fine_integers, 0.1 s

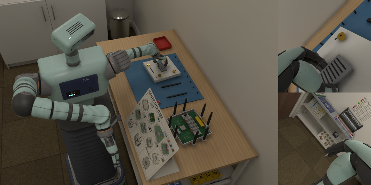R 475 42 349, 0 0 -100, 100 0 0, 81, tips 13 -10 103, 18 89 104, 3 90 105. L -245 645 59, 3 -1 -100, 2 -100 1, 38, tips 12 -13 104, 17 -64 105, 3 -64 105. Base. Camera 1042 -99 1405, -61 27 -74, 38 93 2
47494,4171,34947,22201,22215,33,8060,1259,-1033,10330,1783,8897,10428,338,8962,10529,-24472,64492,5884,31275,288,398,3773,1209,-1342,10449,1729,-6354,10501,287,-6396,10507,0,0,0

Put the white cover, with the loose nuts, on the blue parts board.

47529,4139,34929,22206,22217,17,8060,1258,-1031,10331,1784,8896,10429,337,8960,10529,-24261,64591,4595,31287,275,356,2276,1572,-4686,9346,1691,-4123,9824,344,-5072,10119,-3,6,0
